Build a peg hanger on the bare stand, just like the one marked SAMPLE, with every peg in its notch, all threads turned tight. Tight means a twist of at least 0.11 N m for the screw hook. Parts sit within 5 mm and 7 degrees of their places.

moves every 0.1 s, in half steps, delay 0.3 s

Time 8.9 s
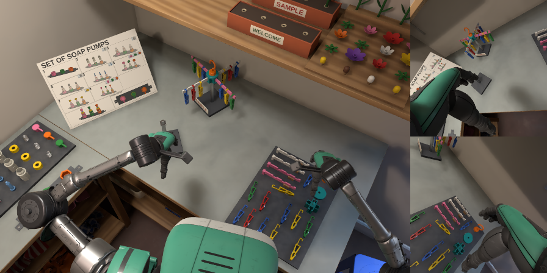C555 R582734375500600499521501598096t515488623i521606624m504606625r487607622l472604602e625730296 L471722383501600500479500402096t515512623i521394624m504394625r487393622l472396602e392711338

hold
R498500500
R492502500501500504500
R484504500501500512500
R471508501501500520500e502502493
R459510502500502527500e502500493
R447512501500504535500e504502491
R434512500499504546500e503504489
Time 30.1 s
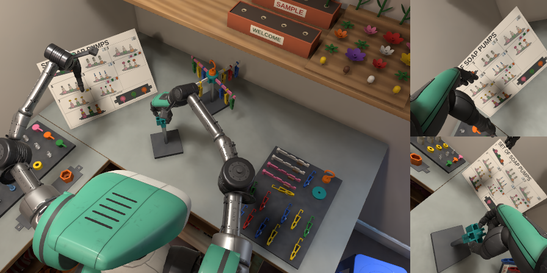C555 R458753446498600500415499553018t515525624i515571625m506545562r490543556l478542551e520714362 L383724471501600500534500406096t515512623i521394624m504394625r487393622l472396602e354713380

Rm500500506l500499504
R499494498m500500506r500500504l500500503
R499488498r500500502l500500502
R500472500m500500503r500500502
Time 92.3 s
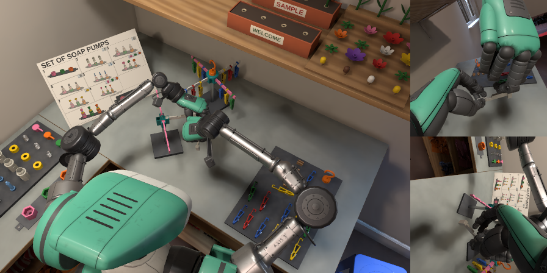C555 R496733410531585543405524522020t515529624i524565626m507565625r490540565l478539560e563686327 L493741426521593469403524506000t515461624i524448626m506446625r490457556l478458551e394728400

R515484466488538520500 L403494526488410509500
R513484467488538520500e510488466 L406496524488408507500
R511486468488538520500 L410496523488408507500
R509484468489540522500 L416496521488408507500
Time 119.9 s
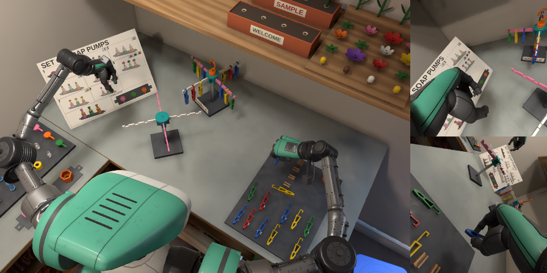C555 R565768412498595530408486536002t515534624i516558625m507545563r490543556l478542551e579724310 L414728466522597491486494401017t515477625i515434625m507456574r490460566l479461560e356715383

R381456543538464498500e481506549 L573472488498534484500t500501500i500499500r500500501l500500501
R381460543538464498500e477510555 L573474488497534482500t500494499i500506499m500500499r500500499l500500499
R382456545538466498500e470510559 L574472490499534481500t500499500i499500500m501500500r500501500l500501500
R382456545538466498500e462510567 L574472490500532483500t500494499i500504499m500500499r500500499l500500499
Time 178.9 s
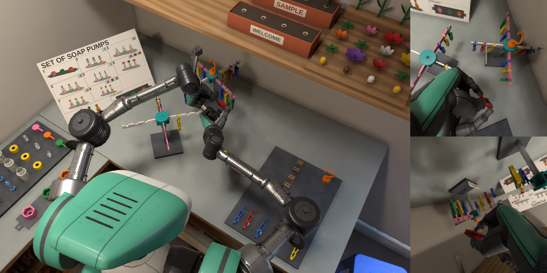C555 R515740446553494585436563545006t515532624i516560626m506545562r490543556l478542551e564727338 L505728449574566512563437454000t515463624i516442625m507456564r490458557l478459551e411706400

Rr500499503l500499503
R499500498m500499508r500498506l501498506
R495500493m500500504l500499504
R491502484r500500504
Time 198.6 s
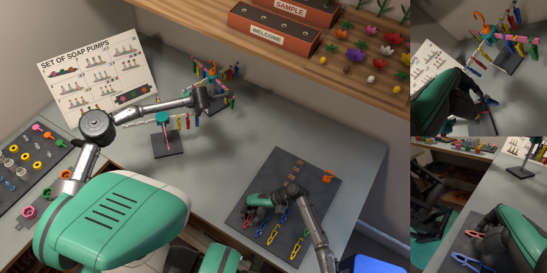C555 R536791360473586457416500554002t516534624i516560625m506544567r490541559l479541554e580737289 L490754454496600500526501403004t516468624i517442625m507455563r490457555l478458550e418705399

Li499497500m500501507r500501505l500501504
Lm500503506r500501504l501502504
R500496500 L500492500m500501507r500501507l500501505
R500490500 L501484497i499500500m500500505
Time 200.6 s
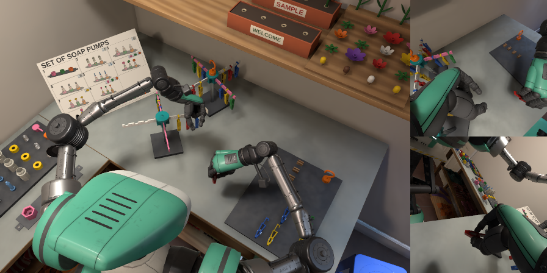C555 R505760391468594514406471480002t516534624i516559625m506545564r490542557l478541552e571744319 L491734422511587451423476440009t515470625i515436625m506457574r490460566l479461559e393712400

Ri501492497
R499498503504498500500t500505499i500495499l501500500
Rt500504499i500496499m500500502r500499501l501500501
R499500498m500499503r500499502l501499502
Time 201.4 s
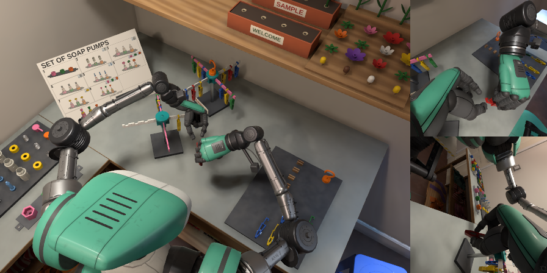C555 R494753402459586531415476453003t516534624i516559625m507545564r490543557l478541552e564746330 L492737416508583445415477453009t515470625i515436625m506457574r490460566l479461559e393717400

L502518488498502494500
L502518488
L502516488
L503512490
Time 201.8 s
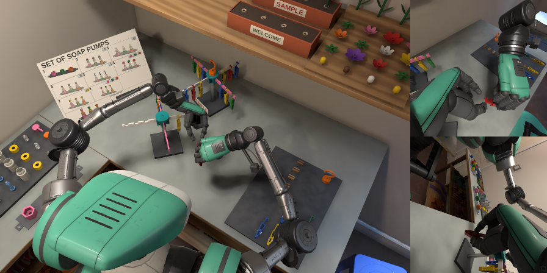C555 R494753401459586531415476453002t516534624i516559625m507544566r490542559l478540554e564746330 L492739415509582444414478454009t515470625i515436625m506457574r490460566l479461559e392719400

L500508494
hold
hold
hold
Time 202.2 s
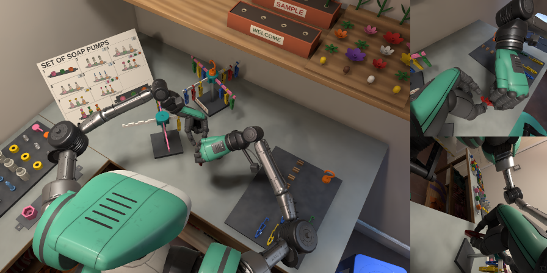C555 R494753401459586531415476453002t516534624i516559625m507544566r490542559l478540554e564746330 L492742413510582443414479454009t515470625i515436625m506457574r490460566l479461559e390721400

L502500499t500493500i500505500
hold
Li501506500
Lt500494500i501506500
Lt500497499i500502499
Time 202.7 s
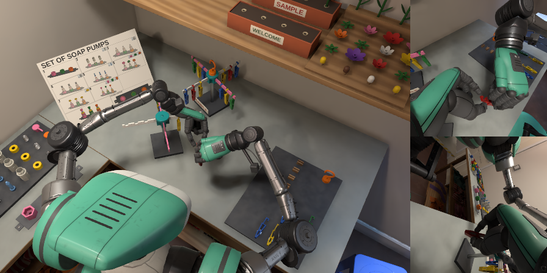C555 R494753401459586531415476453002t516534624i516559625m507544566r490542559l478540554e564746330 L492742412510582443414479454008t515469625i515436626m506457574r490460566l479461559e390721400

Lt501493498i501506498m500500499r500500499
Lt501489496i501510496m501500497r500500497l500499498
Lt502487495i502511496l501500497
Li502511496m500500497r500500497l501500497
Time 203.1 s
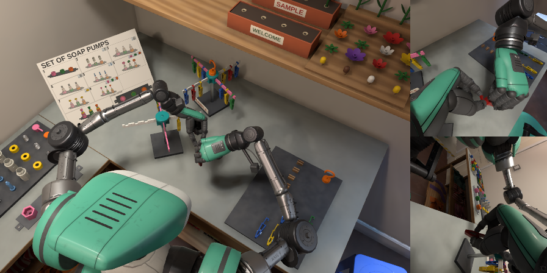C555 R494753401459586531415476453002t517534624i516559625m507544566r490542559l478540554e564746330 L493743412510582443414479454001t515464625i516441626m506457574r490460566l479461559e390721400

Li502512496m500500497r500500497l501500497
Lt501488496m500500497
Lm500500497r500500497l500500498
Lm500500497r500500497l500500498
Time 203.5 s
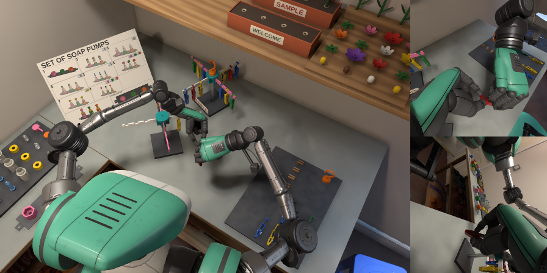C555 R494753401459586531415476453002t516534624i516559625m507544566r490542559l478540554e564746330 L493743412510582443414479454000t515463624i516441625m506456571r490460563l479461556e390721400

Rt500502499i501497499
Rt500499500i500499500 Lm500500497r499499497l500499498
Ri500501500
Rt500499500i499502500
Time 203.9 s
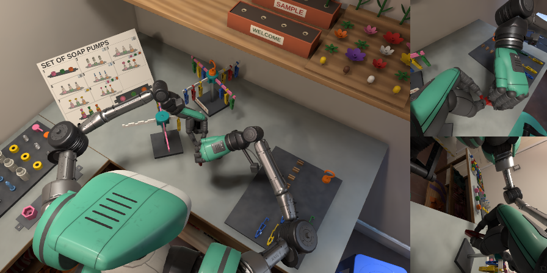C555 R494753401459586531415476453002t516534624i516559625m507544566r490542559l478540554e564746330 L493743412510582443414479454000t515463624i516441625m507456567r491460559l479461553e390721400

Rt500498500i499503500 Lm500499498r500499499l500499499
Rt500497500i499503500
Ri500503500m500500502r500500501l500500501
Rt499498500m500499505r500500502l500500503 Lr500498499l500499499
hold
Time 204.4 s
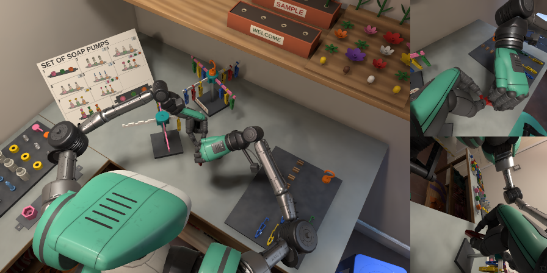C555 R494753401459586531415476453005t516532624i515561626m507544566r490542559l478540554e564746330 L493743412510582443414479454000t515463624i516441625m507456564r490459557l479460552e390721400

Rm500500505r500500502l500500503
R502496499m500500502r500500502
R505490496m500500502r500500502l501500502
R513480490498502501500m500500502r500500502 L498498501
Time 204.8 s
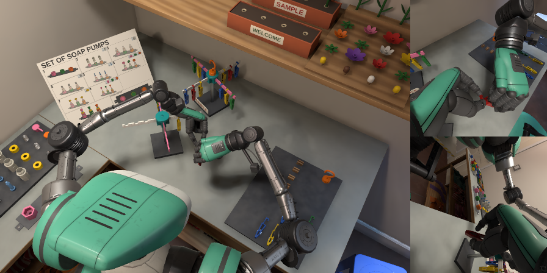C555 R494753401459586531415476453009t516529624i515564626m507543570r490542561l478540556e564746330 L493743412510582443414479454000t515463624i516441625m507455563r490457556l478458551e390721400

R525470481496504500500r500500502e520482486 L496496500500498500500
R549480472490512497500l500499501 L484482502502490506500e484480498
R578506463480524493500 L464462506503478512500e469462493
R598530454471534492500r500499501 L442442510507462519500
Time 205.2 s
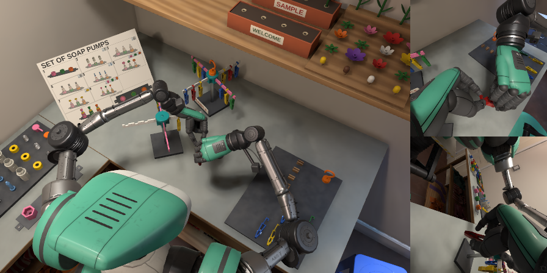C555 R496751401459586531415476454009t515529624i515564626m507543573r490542563l478540558e565745330 L492743412510582443414479454000t515463624i516441625m507455563r490457556l478458550e390721400

R609540450464538491500 L422434514510450526500
R614548450461540490500r500499501 L406438518514440529500
R616550452461542490500l501500500 L397450524516436530500
R617550453463542489500e526470419 L393472528520434529500
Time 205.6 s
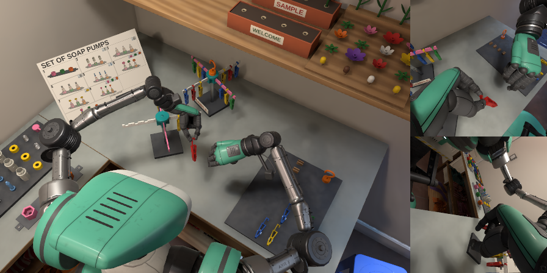C555 R510752394466591526408474471009t515529624i515564626m507543574r490541565l478539559e572742319 L486736414512584447423474442000t515463624i516441625m507455563r490457556l478458550e384715398

R617548453463542489500 L392494530523432530500
R619548453461542490500 L394518531526434526500
R618550451461540490500 L399542534527438526500
R615552454463540489500 L408560534529446523500e457512474
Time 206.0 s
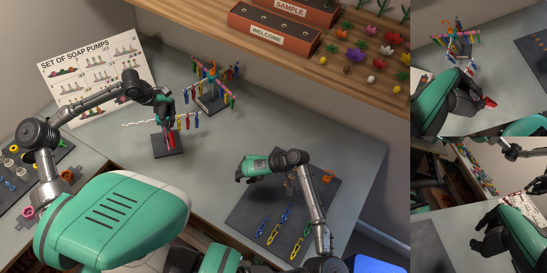C555 R534762383478597509403477505009t515529624i515564626m507543574r490540566l479539559e579738301 L466726419515592463461471413000t515463624i516441625m507455563r490457556l478458550e372706392

R608552457466538490500 L418574533527452519500e463518476
R585554466473530491500 L435574532523464515500e471522481
R550556480483518494500 L456566535514476509500e484524491
R520548492 L476548531507488506500e492514497
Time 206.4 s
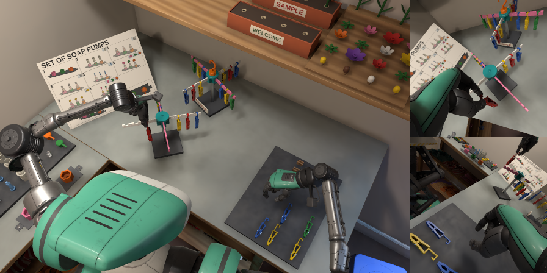C555 R558772372484598488408490538009t515529624i515564626m507543574r490540566l479539559e581733290 L445733427511599486506486401000t515463624i516441625m507455563r490457556l478458550e362707386

R506536498 L489532522
R502516499 L496512512
R497508499500500500500
hold
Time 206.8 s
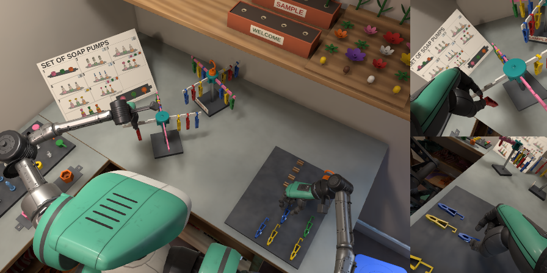C555 R571783367485596477415499552009t515529624i515564626m507543574r490540566l479539559e581734288 L435747434505600499526498403000t515463624i516441625m507455563r490457556l478458550e358711384

hold
hold
R501504502499500498500 L501498502
R501508502 L500498506503500501500
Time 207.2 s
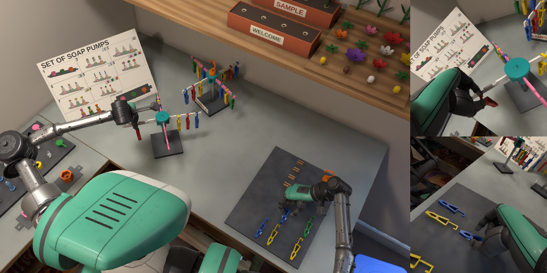C555 R571786367485596477415500552009t515529624i515564626m507543574r490540566l479539559e580734288 L435749435504600499526498403000t515463624i516441625m507455563r490457556l478458550e358711384

R499516503 L500496511
R498520501 L499498513503500501500
R498522501 L499500513
R500518500 L498506512
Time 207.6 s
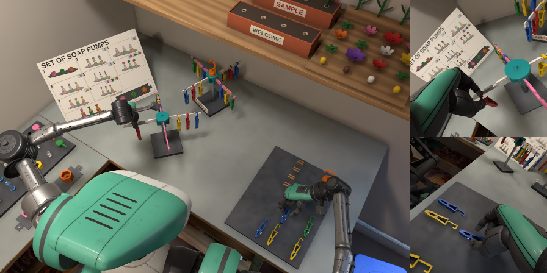C555 R571787367486596476415500552009t515529624i515564626m507543574r490540566l479539559e580735289 L435748436504600500526499403000t515463624i516441625m507455563r490457556l478458550e358711384

R500512500 L497506510
L496506512
L496502512
L497502510
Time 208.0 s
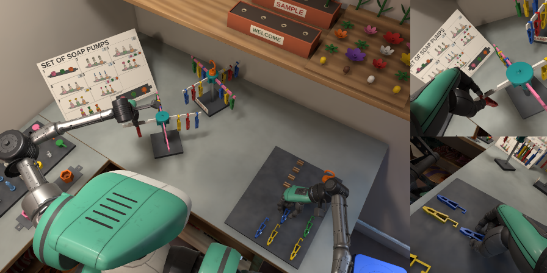C555 R571790367486596476415500552009t515529624i515564626m507543574r490540566l479539559e580736289 L434749439504600501526500403000t515463624i516441625m507455563r490457556l478458550e359711385

hold
hold
hold
Rt500501500i500498500 L500500500501498502500
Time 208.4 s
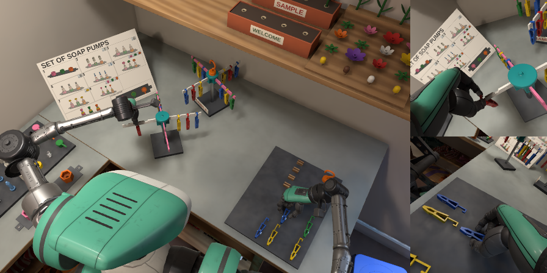C555 R571791367486596476415500552009t515529624i515564626m507543574r490540566l479539559e580736289 L434750441503600501526500403000t515463624i516441625m507455563r490457556l478458550e359712385

Rt499505500i500494500 L498502501501498504500
L499506498t502489497i502513496
Rt500505500i501494500 L500510496499498503500
Rt500501499i500497499 L501508493
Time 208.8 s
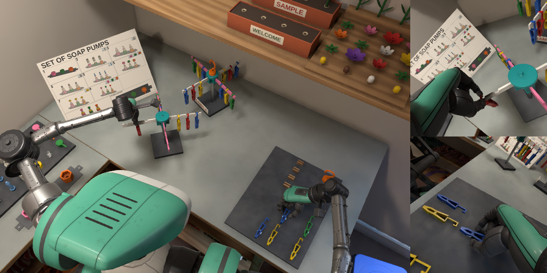C555 R571791367486596476415500552009t515530624i515564626m507543574r490540566l479539559e580736289 L434750441503600501526500404000t515463624i516441625m507455563r490457556l478458550e359712385

Rt501505498i501493498m500500499r500500499l500500499 L501504493
Rt501510497i501490496m500500497r500500497l500500497 L500502496t502487496i502511496
Rt502512496i502489496l501500497
Rm500500497r500500497
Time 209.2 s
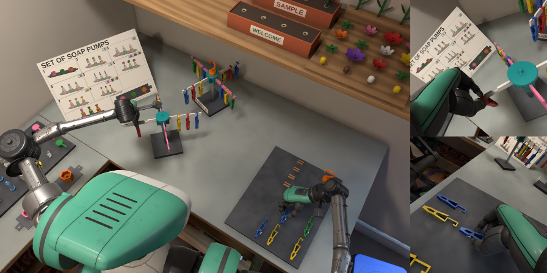C555 R571791367486596476415500552004t515532624i516560626m507543574r490540566l479539559e580736289 L434751440501600501527501404000t515464625i516442626m507455563r490457556l478458550e360712386

Rt501512497m500500497r500500497l501501498
Rm500500497l500500498 Lt501491497i501509497
Rm500500497r500500497l500500498 Lt500497499i500503499
Rm500500497l500500498 Lt500501500i500499500
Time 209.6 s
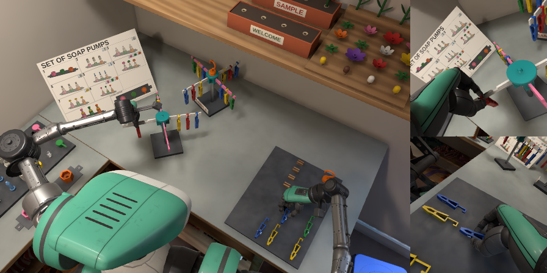C555 R571791367486596476415500552003t515533624i516559625m507543571r490540562l479539556e580736289 L434752440501600501527501404000t516463625i516442626m507455563r490457556l478458550e360712385

Rm500500497r500501497l500501498 Lt500501500i500499500
Lt500502500i500498500
Rm500500497l500501498 Lt500502500i500498500
Rr500501498 Lt500506500i499494500m500500502r500501501l500501501
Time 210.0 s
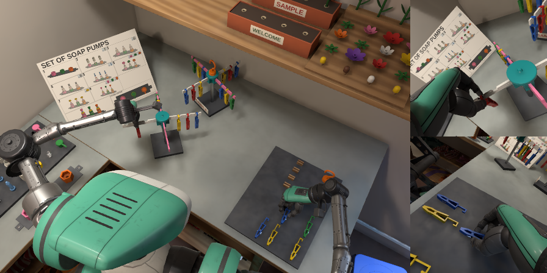C555 R571791367486596476415500552003t515533624i516559625m507544567r490540559l479540554e580736289 L434752440501600501527501404002t515465625i516440626m507455563r490457556l478458550e360712385

Li499495500m500499504r500501502l501503503
Rm500501499r499501499l500501499 Li500498500m500500505r500502506l500501504
Lm500503505r500501504l500501503
L500498500i500501500m500502505r500501507l501500506
R500494500 L500492500m499501505r500501505
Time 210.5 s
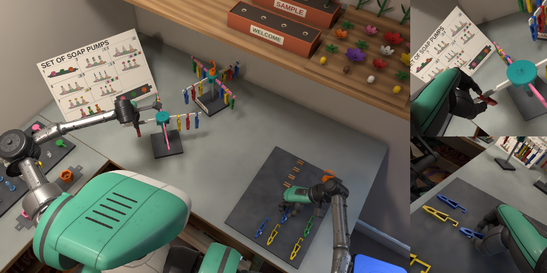C555 R571791367486596476415500552003t515533624i516559625m507544564r490542556l478541551e580736289 L434752440501600501527501404009t515470625i515435626m507455565r490458557l478460551e360712385

R500488500 L502482499m499499504
R499468498502500499500 L503462497501502497500m500500502l500500502
R494450500502498499500 L508448493500506496500m500499502r500500501
R475434508508486499500 L530448479497518486500m500500501
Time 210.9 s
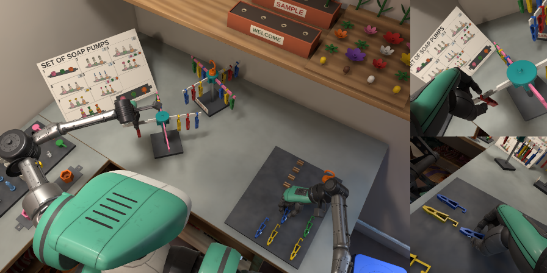C555 R571791367486596476415500552003t515533624i516559625m507545563r490542556l478542551e580736289 L434751440501600501527501404010t515471625i515435626m507457571r490459564l479461558e360712385

R451430517517474500500 L559460466495534476500e493492494
R420434527528458500500e501494519 L584474451494548464500e487498488
R400440536536446499500 L598482444494558457500
R389442540540438499500 L606484441492562454500
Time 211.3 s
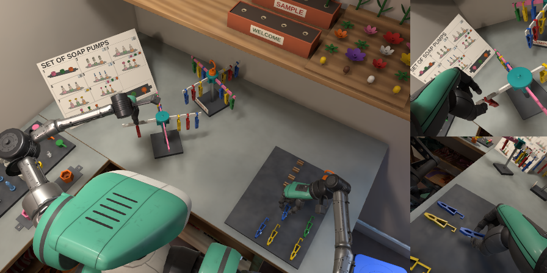C555 R569782368487597478413500549003t515533624i516559625m507545563r490542556l478542551e580734289 L437743438506600500522499402010t515471625i515435626m506456574r490460566l479461560e360710385

R387446541541436501500 L607486440492562452500
R388446543541438501500 L610486441492562452500
R390448542541438501500e483516576 L610488441492562452500e517522515
R390448542541438501500e477510582 L609488444492562452500e529524523
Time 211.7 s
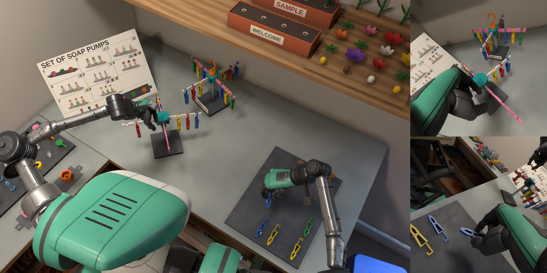C555 R551769375493600498401493515003t515533624i516559625m507545563r490542556l478542551e580735295 L457738427530595489484494402010t515471625i515435626m506457574r490460566l479461560e358711384

R390448542541438501500 L603492446492556454500
R393448540539440502500 L587502453494542464500
R403454537537444500500t502511497r500501500 L564514461495526476500
R429466528528460500500 L538516476497512488500
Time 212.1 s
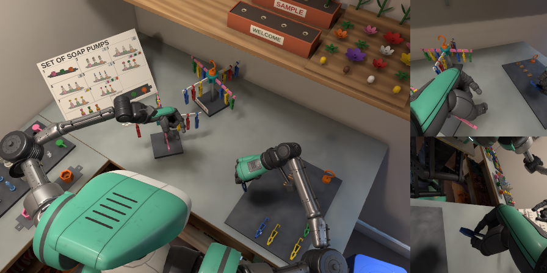C555 R528759385488597523405495469003t515533624i516559625m507545563r490542556l478542551e577738310 L480735414549580466443500418010t515471625i515435626m506457574r490460566l479461560e362715387

R457478517517476500500 L518512486
R481490506507488501500 L506506493
R494498500503496501500 L503502497500500500500
hold
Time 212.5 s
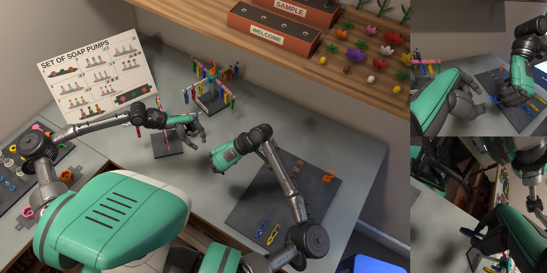C555 R508749393476589539424507436003t515533624i516559625m507545563r490543556l478542551e569739327 L493736406554570453427510432010t515471625i515435626m506457574r490460566l479461560e369721392

hold
hold
hold
L501504497
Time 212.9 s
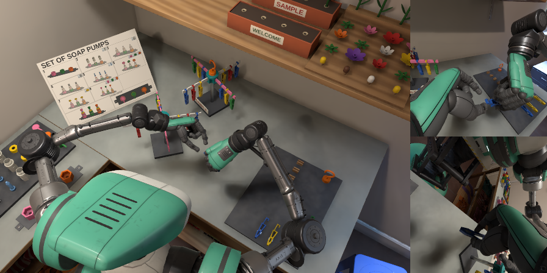C555 R505748394473587541427509432003t515533624i516559625m507545563r490543556l478542551e568739329 L494736405554569452427510432010t515471625i515435626m506457574r490460566l479461560e369722392

L502508495499500498500
L507514491
L509518490501500497500
L513518489501500497500
L511514489
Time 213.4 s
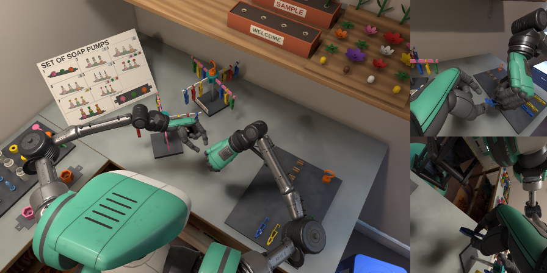C555 R505748394473587541427509432003t515533624i516559625m507545563r490543556l478542551e568739329 L495737405554569452427510432010t515471625i515435626m506457574r490460566l479461560e369722392

L508508493
L505506496
R500498500
hold
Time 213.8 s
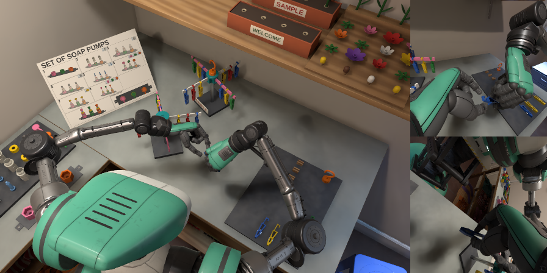C555 R505748394473587541427509432003t515533624i516559625m507545563r490543556l478542551e568739329 L497741403555568452428511432010t515471625i515435626m506457574r490460566l479461560e370723392

hold
hold
Lt500494500i501506500
hold
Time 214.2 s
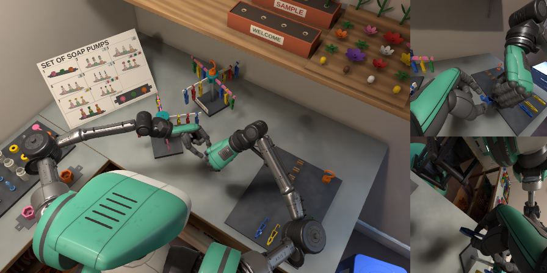C555 R505748394473587541427509432003t515533624i516559625m507545563r490543556l478542551e568739329 L497742402555568452428511432010t515471625i515435626m506457574r490460566l479461560e370724392

Lt500494500i501507500
Lt500494500i500507500
Lt500494500i500504500
Lt500495498i500505498
Lt501491496i502509496m500500498r500500498l500500498
